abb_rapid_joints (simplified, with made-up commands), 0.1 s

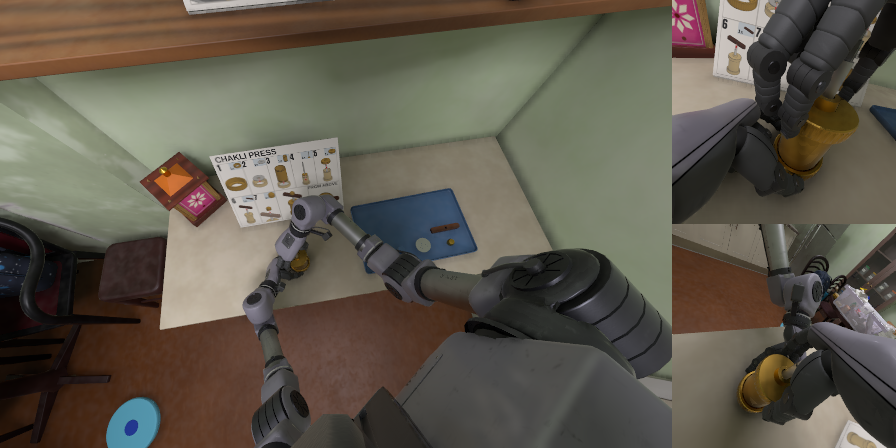R joints 14 0 70 -143 88 82, 437 -73 100, 0 0 -100, -8 100 -1, 73, tips 14 2 125, 25 91 125, 5 90 125, -11 40 60, -27 38 55. L joints 11 -9 38 -113 39 133, 441 -57 11, -22 -68 -70, -97 23 8, 42, tips 15 -8 124, 24 -85 126, 5 -45 63, -12 -43 56, -28 -40 51. Torso joints 626. Base. Camera 201 -38 913, 26 -25 -93, -68 -73 0
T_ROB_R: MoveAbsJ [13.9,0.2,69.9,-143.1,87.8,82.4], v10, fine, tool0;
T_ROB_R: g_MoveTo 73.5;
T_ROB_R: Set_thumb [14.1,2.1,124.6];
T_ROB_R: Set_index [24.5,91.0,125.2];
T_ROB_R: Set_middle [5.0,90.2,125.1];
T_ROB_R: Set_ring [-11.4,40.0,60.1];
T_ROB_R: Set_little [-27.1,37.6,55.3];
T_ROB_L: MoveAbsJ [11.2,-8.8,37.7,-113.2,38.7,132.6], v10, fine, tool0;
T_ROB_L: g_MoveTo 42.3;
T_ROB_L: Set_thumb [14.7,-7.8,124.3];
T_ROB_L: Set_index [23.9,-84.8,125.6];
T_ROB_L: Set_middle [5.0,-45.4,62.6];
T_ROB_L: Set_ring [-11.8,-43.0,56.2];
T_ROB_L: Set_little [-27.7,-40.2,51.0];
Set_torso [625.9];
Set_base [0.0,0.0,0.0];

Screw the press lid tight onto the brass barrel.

T_ROB_R: MoveAbsJ [22.5,-1.8,58.5,-150.3,100.3,59.1], v500, fine, tool0;
T_ROB_R: g_MoveTo 67.2;
T_ROB_R: Set_thumb [15.1,6.1,124.6];
T_ROB_R: Set_index [24.5,86.0,125.2];
T_ROB_R: Set_middle [5.0,86.2,125.0];
T_ROB_R: Set_ring [-11.4,40.0,65.7];
T_ROB_R: Set_little [-27.1,37.7,59.9];
T_ROB_L: MoveAbsJ [11.2,-8.8,37.7,-113.1,38.8,132.6], v10, fine, tool0;
T_ROB_L: g_MoveTo 27.3;
T_ROB_L: Set_thumb [18.9,-38.6,119.3];
T_ROB_L: Set_index [20.9,-54.9,119.7];
T_ROB_L: Set_ring [-11.6,-42.6,55.5];
T_ROB_L: Set_little [-27.6,-40.3,51.0];
Set_base [0.0,0.1,0.0];
